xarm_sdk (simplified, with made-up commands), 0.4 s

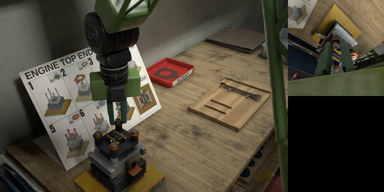R 606 95 172, 0 0 -100, -26 -97 0, 19. Base. Camera 66 285 614, 76 -37 -54, -44 -90 -1
arm.set_servo_cartesian([606.0, 94.7, 171.8, -179.9, -0.1, -15.2])
arm.set_gripper_position(156)
base.move(0.0, 0.0, 0.0)

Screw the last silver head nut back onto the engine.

arm.set_servo_cartesian([606.1, 94.6, 172.0, -179.9, -0.1, 22.8])
